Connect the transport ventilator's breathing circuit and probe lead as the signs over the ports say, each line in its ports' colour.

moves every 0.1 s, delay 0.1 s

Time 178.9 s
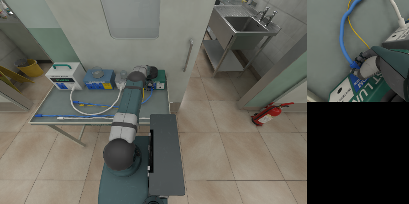C554 R496708442561577519422562496014t521535623i525563626m511564626e478605361 E410554

Rm495480491
Rt502529487i497483494m496481491
Rt503529487
Rm500482492
R500499499500500500500
hold
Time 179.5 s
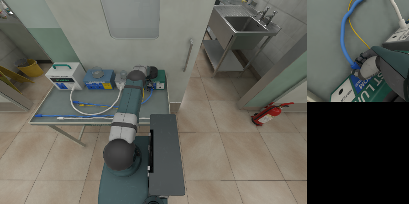C554 R496708441561577519422562497014t518534623i524563626m506564626e478603361 E410554

hold
Rt504528487i497484494m499481491
R500499499500500500500
hold
hold
hold
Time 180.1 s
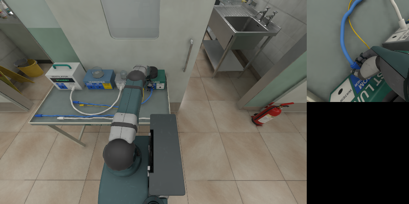C554 R495708442561577519422562497014t519534623i524563626m506564626e478603361 E410554

Rt504527488m499482491
R500500497t502513496i499492498m499491497
R501500495499501500500t500499500i500501500m500500501
Rt500498500i500503500m500502500
R500499496t501496500i500504500m500504500
R497495497500500500500t499491500i500509499m500508498
R494492497500499500500t497491501m500508498
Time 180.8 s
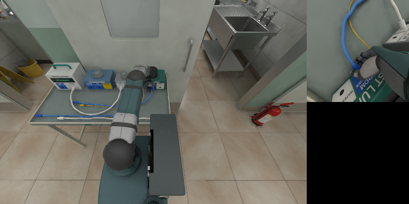C554 R495708441561577518422562497021t519531623i524567626m506567627e478602361 E410554

R490485493500498500500i500504499m501504499
R487479488t497497501i500499500m501500500
R490475476501501500500i500498500m500498500
R495475465502505501500
R500482458504513502500
